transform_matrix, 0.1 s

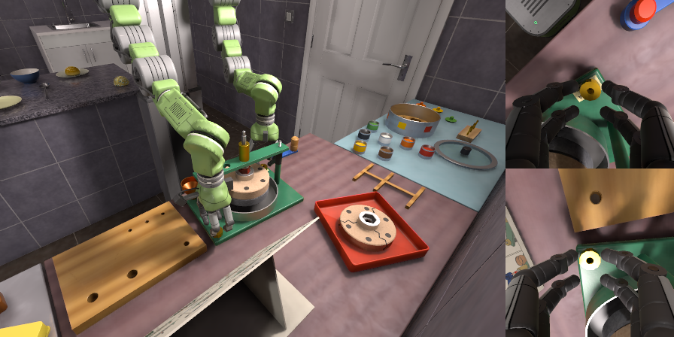R 650 -259 65, -1 0 -100, -99 16 1, 27, tips 18 -21 147, 18 22 146, -18 21 147, -18 -21 146. L 510 38 65, 0 0 -100, 63 77 0, 27, tips 19 21 147, 18 -22 146, -18 -21 147, -18 22 147. Base. Camera 1062 -488 590, -61 52 -59, 65 76 1
right matrix: -0.164 -0.986 -0.005 0.650 -0.986 0.164 0.004 -0.259 -0.003 0.006 -1.000 0.065; gripper: 0.027; thumb: 0.018 -0.021 0.147; index: 0.018 0.022 0.146; middle: -0.018 0.021 0.147; ring: -0.018 -0.021 0.146
left matrix: -0.773 0.634 -0.001 0.510 0.634 0.773 -0.002 0.038 -0.001 -0.002 -1.000 0.065; gripper: 0.027; thumb: 0.019 0.021 0.147; index: 0.018 -0.022 0.146; middle: -0.018 -0.021 0.147; ring: -0.018 0.022 0.147
base: 0.000 0.000 0.000

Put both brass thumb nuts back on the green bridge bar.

right matrix: -0.164 -0.986 -0.005 0.651 -0.986 0.164 0.004 -0.259 -0.003 0.006 -1.000 0.061; ring: -0.018 -0.022 0.146
left matrix: -0.773 0.634 0.000 0.509 0.634 0.773 -0.002 0.038 -0.001 -0.002 -1.000 0.061; index: 0.018 -0.022 0.147; middle: -0.018 -0.022 0.147
